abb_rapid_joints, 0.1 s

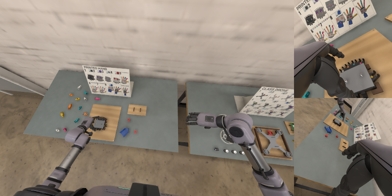R joints -12 55 130 82 -76 -48, 340 -300 299, 0 0 -100, 18 98 1, 96, tips 15 -12 123, 26 105 124, 5 106 125, -16 106 122, -40 102 103. L joints -33 35 98 21 -26 23, 300 457 84, 3 -7 -100, -99 -14 -2, 71, tips 15 12 123, 26 -103 125, 5 -44 74, -11 -40 66, -27 -38 59. Torso joints 705. Base. Camera 218 6 944, 39 4 -92, 11 -99 0
T_ROB_R: MoveAbsJ [-11.8,54.5,129.5,82.0,-76.3,-48.4], vmax, fine, tool0;
T_ROB_R: g_MoveTo 96.0;
T_ROB_R: Set_thumb [15.0,-12.1,123.0];
T_ROB_R: Set_index [25.9,105.5,124.4];
T_ROB_R: Set_middle [5.0,106.4,125.3];
T_ROB_R: Set_ring [-16.1,106.2,121.7];
T_ROB_R: Set_little [-39.7,102.1,103.2];
T_ROB_L: MoveAbsJ [-33.1,34.6,98.2,20.9,-25.9,22.9], vmax, fine, tool0;
T_ROB_L: g_MoveTo 70.6;
T_ROB_L: Set_thumb [15.0,12.1,123.0];
T_ROB_L: Set_index [25.7,-103.2,125.2];
T_ROB_L: Set_middle [5.0,-43.7,74.3];
T_ROB_L: Set_ring [-11.3,-40.4,65.5];
T_ROB_L: Set_little [-27.2,-38.1,59.0];
Set_torso [705.3];
Set_base [0.0,0.0,0.0];

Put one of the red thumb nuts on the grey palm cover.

T_ROB_R: MoveAbsJ [-11.8,54.6,129.5,82.1,-76.3,-48.4], vmax, fine, tool0;
T_ROB_R: Set_thumb [15.0,-12.0,123.1];
T_ROB_R: Set_index [25.9,105.4,124.4];
T_ROB_R: Set_middle [5.0,106.3,125.3];
T_ROB_R: Set_ring [-16.1,106.2,121.8];
T_ROB_R: Set_little [-39.7,102.0,103.2];
T_ROB_L: MoveAbsJ [-32.7,34.1,98.6,22.2,-26.4,20.4], vmax, fine, tool0;
T_ROB_L: g_MoveTo 69.8;
T_ROB_L: Set_thumb [15.0,9.9,123.7];
T_ROB_L: Set_index [25.8,-104.4,125.1];
T_ROB_L: Set_middle [5.0,-43.8,73.8];
T_ROB_L: Set_ring [-11.5,-40.3,65.3];
T_ROB_L: Set_little [-26.8,-38.4,58.2];
Set_base [0.1,-0.1,0.0];
